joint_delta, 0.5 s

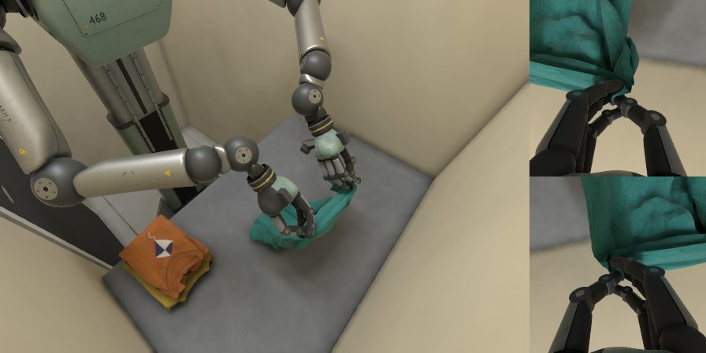R joints 40 17 -56 89 -13 -65 -14, 699 -14 228, 73 8 -68, 1 99 13, 0, tips 0 -3 143, 23 -1 144, 0 13 150, -23 -6 144. L joints 57 43 -76 96 -30 -47 18, 704 171 234, 74 -8 -67, 1 99 -10, 0, tips 0 4 144, 23 -4 145, 0 -14 149, -23 4 144. Torso joints 905. Base. Camera 796 -245 785, -39 41 -82, 74 67 -2

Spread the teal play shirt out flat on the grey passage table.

R507505486499515508498500t500510495i500500500m500482493r500500499 L500499495499520495491500t500490495i500501500m500516494r500499500 B500500500
